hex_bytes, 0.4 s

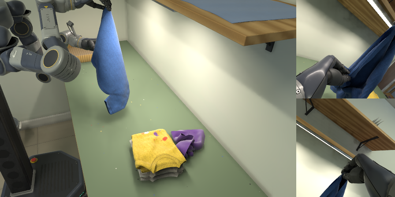R -168 237 1029, 71 61 35, 58 -79 20, 0, tips 12 43 125, 20 51 126, 3 52 126, -13 47 122, -27 49 110. L -218 471 1091, 51 33 -80, -86 13 -49, 0, tips 15 -38 126, 22 -51 126, 3 -48 126, -13 -47 122, -28 -49 109. Base. Camera 1563, 1 56 83, 100 -1 0

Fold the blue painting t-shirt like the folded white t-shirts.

800800800800800800FF280080080080080080080080080080080080080080080082D7CF6307516EA930FFF8007F27FF800800800800800800800800800800800800800800800
